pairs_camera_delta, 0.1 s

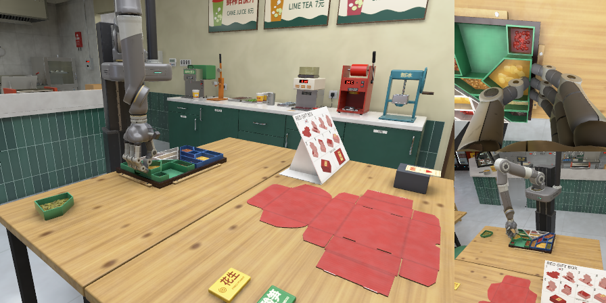R -336 57 1143, -1 96 28, -58 23 -78, 0, tips 0 -13 175, 30 9 178, 0 9 177, -30 8 178. Base. Camera 448, 2 -96 -28

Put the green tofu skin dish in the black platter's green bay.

position x=+0 y=+9 z=+3 rotation rx=-0.3 ry=+0.0 rz=-0.2 thumb thumb_x=+0 thumb_y=+15 thumb_z=-7 index index_x=+0 index_y=-8 index_z=-3 middle middle_x=+0 middle_y=-8 middle_z=-3 ring ring_x=+0 ring_y=-8 ring_z=-4
